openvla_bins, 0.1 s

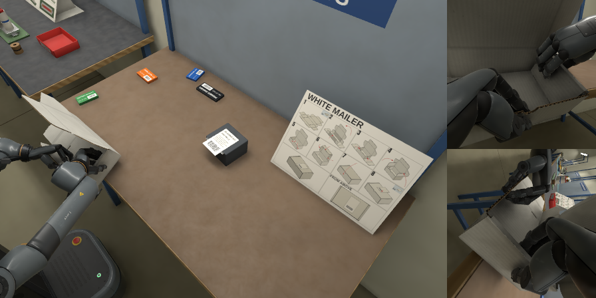R -438 56 1098, 47 8 88, -74 -52 44, 14, tips 16 32 122, 25 63 124, 6 63 123, -14 60 121. L -575 68 1146, 65 70 30, -69 71 -16, 0, tips 16 -35 123, 24 -47 124, 6 -51 124, -13 -52 119. Base. Camera 1811, 0 -63 -78

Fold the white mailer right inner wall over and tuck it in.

128 128 129 128 128 128 1 126 118 132 129 135 130 128 130 129 128 129 129 128 128 128 128 128 128 0 128 128 128 128 128 128 128 128 128 128 128 128 128 128 128
